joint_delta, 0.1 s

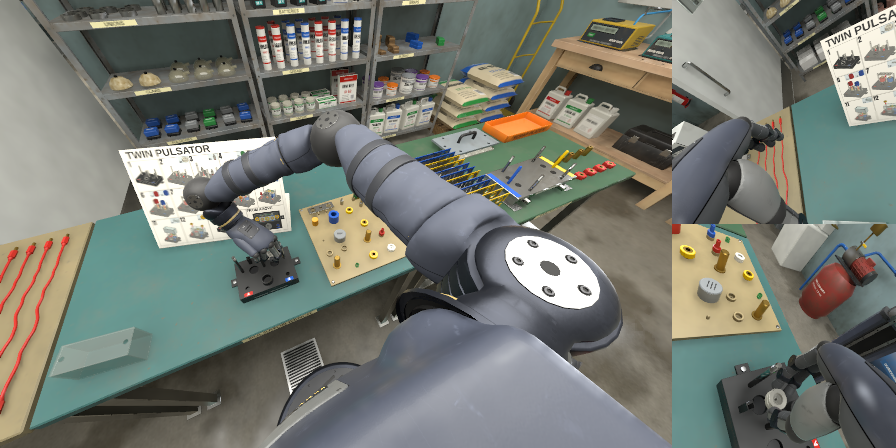R joints 90 13 -114 72 -64 99 30, 477 -108 76, 0 -1 -100, -90 -44 0, 17, tips 15 30 124, 24 63 126, 6 61 125, -10 42 56, -22 41 51. L joints 78 49 -47 104 62 -98 40, 574 265 348, 0 0 -100, -100 0 0, 96, tips 15 12 123, 21 -106 124, 4 -106 125, -13 -107 122, -28 -104 102. Torso joints 708. Base. Head -39 51. Camera 110 -47 605, 49 -40 -78, -63 -78 0

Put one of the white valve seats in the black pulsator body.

R470490490476480478487485t501512497i499493498m500496498r500500500l501499500 L499501501500501501500500 B500500500 E501500
